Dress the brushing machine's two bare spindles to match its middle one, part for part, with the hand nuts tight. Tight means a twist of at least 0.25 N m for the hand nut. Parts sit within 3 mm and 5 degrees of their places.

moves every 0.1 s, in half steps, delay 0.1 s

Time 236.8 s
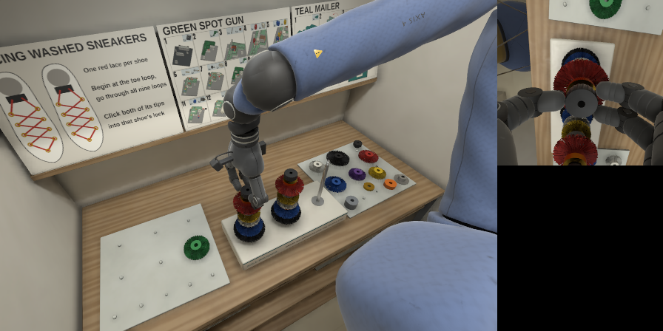C543 R494624356500600500453500588032t500472659i515526660m485527660e604509368

R500502500i500495500m500501500
Rt500499499i500499499m500500499
Rt500505498i500497498m500497498
Rt500509497i500495497m500493498
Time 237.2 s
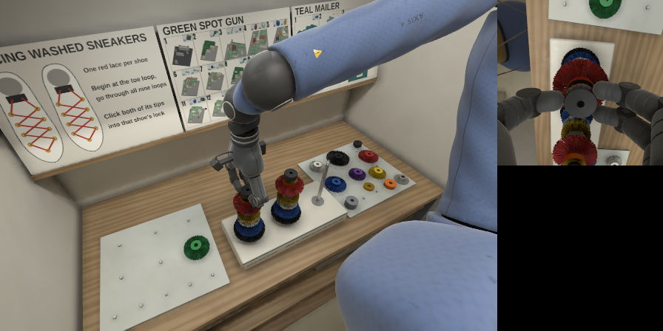C543 R494625357500600500453500588032t500471658i515524660m485526660e604510369

R499500497500506500500
R498500499500516500500t500506498i500494498
R500500500500542500500m500493498
R501500498500574500500e501508510
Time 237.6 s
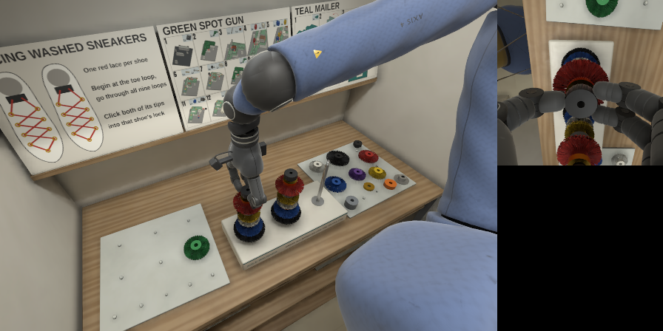C543 R494625357500600500458500591028t500473658i515523660m485525660e604510369

R501502498500590500500t500507497i500493497
R499502497500594500500i500492497m500492497e499510513
R499502497500596500500t500508496i500491496
R501502498500596500500e498510512
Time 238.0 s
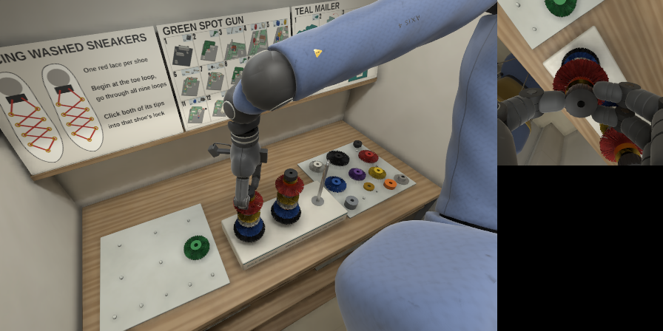C543 R494625357500600500527500596028t500473658i515523660m485524660e604512372

R501502498500594500500
R500502496500594500500e498510512
R500502496500594500500
R500502496500594500500e499510511
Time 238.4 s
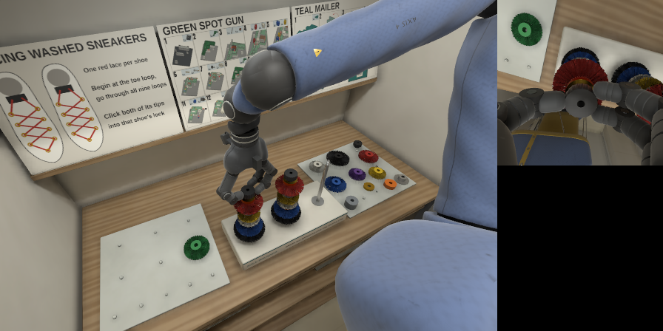C543 R494625357500600500584500555028t500473658i515523660m485524660e604514374

R500502496500596500500
R500502496500596500500e499510511
R500502496500594500500
R500502496501594498500e499508511
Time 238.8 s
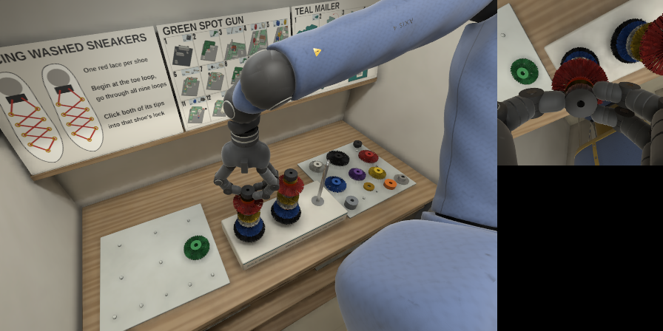C543 R494625357500600500599500486028t500473658i515523660m485524660e603516377

R498502495501594498500
R498502495503594499500e497508510
R498502495502594501500
R498502495500594500500e497508510
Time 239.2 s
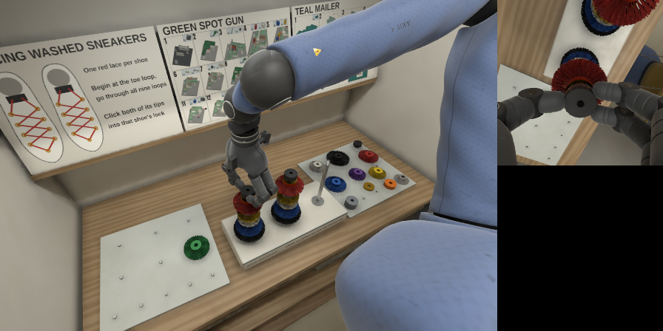C543 R495625357500600500566500425028t500473658i515523660m485523660e603519380

R498502495501594498500
R498502495501596498500e493504508
R498500496503596499500
R498502496503594499500e495508509
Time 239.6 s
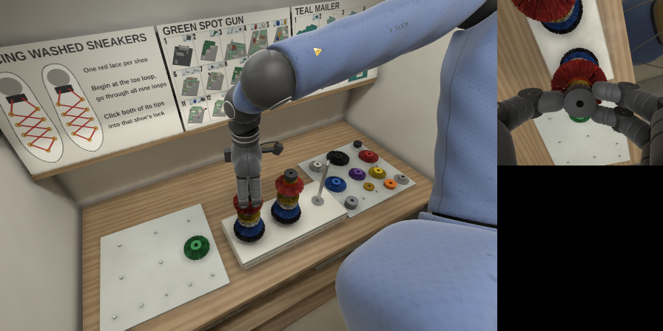C543 R495625357500600500501500400028t500472658i515522660m485523660e603521382

R498502496500594500500
R498502496500594500500e498508508
R498502496501594498500i500493498
R498502496501594498500e492504507
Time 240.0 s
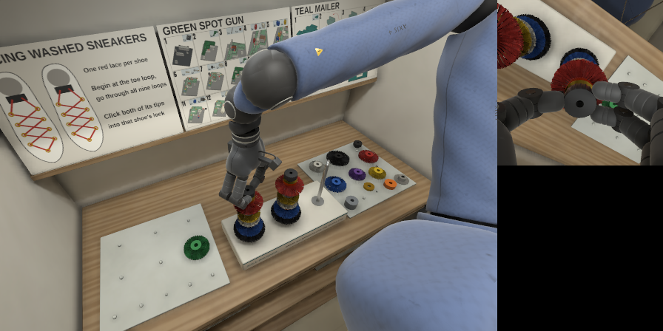C543 R495625357500600500435500424028t500472658i515522660m485523660e603523384

R498502496501594498500
R498502496501594498500e493506508
R499502497501596498500
R499502497501596498500e496508507
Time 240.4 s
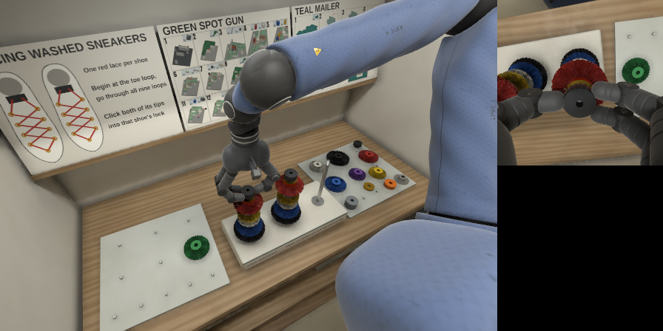C543 R495625357500600500401500485028t500472658i515522660m485523660e602524386

R499502497501594498500
R499502497501594498500e494506506
R499502497501572498500
R499502497501536498500
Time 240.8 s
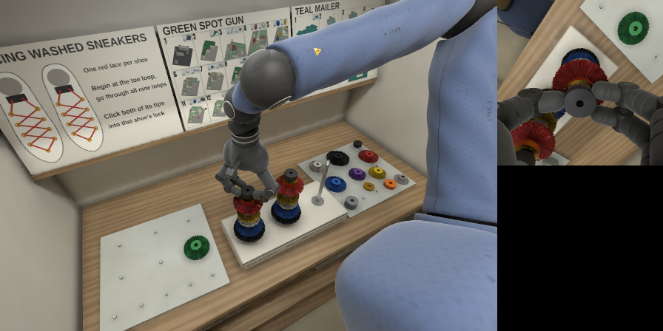C543 R494625357500600500414500552028t500472658i515522660m485523660e601526388

hold
R499502497500500500500
hold
Rt500505498i500496498m500496498e498492495
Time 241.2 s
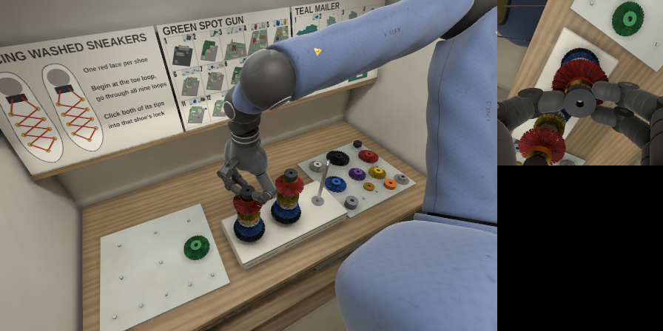C543 R495625357499600500419500559028t500472658i515522660m485523660e601527388

R499500497t500499500i500499500m500499500e499484486
R499500497500492500500t500498500i500501500m500502500e502476476
R499500497500482500500t500497500i500503500m500503500e505476475
R499500497500460500500t500496500i500504500m500504500
